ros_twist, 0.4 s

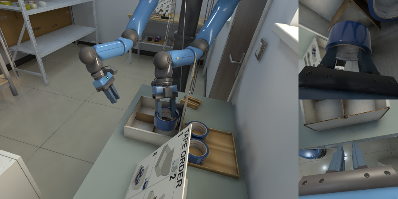R 656 -234 103, 0 50 -87, 100 0 0, 22. L 710 21 121, 46 27 -85, -50 86 0, 49. Base. Camera 1283 68 607, -79 -17 -59, -26 96 7

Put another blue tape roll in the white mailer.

right_twist: {linear: {x: 0.000, y: 0.000, z: 0.000}, angular: {x: 0.00, y: 0.00, z: 0.00}}
right_gripper: {position: 0.022}
left_twist: {linear: {x: -0.002, y: 0.010, z: -0.023}, angular: {x: 0.00, y: 0.00, z: 0.00}}
left_gripper: {position: 0.052}
cmd_vel: {linear: {x: 0.000, y: 0.000}, angular: {z: 0.000}}
